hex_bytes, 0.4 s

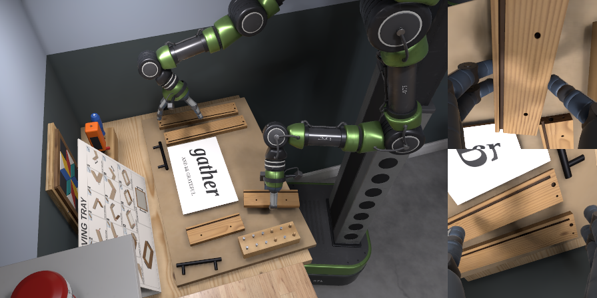R -184 962 963, 0 100 0, -100 0 5, 126, tips 0 -75 146, 12 74 147, -12 74 147. L 126 1036 655, 0 100 0, -1 0 -100, 53, tips 0 34 144, 12 -36 147, -12 -36 147. Base. Camera 1951, -2 77 64, 100 3 0

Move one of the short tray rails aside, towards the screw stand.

8008008008008008000008008008008008008008008008007DA8C98A880781B52EB2C800800800800800800800800800800800800
